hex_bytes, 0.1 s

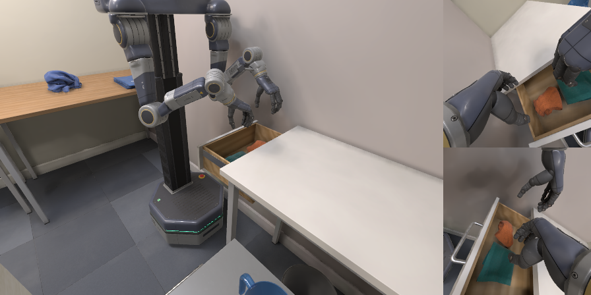R 78 401 819, 4 100 3, 87 -5 50, 35, tips 15 21 124, 21 72 126, 4 72 126, -13 72 122, -28 74 109. L 202 361 905, 0 100 0, -67 0 74, 78, tips 15 0 124, 21 -93 125, 4 -93 125, -13 -94 122, -27 -95 107. Base. Camera 1313, 1 54 84, 100 -1 0

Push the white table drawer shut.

8247F68097EE7F781DA728058138078007E18008037E38008067E08008007E8800800800800800800800304800800800800800800800800800800800800800800800800800800
